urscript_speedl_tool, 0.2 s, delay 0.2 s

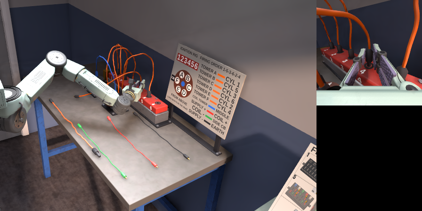R -44 770 1566, 31 -1 95, 95 0 -31, 18. Base. Camera 909, 3 50 87, 100 -7 0

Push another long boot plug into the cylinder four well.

speedl(in_tool([-0.054, 0.000, -0.002, 0.00, 0.00, 0.00]), a=5)
rq_move(255)
set_base([0.000, 0.000, 0.00])
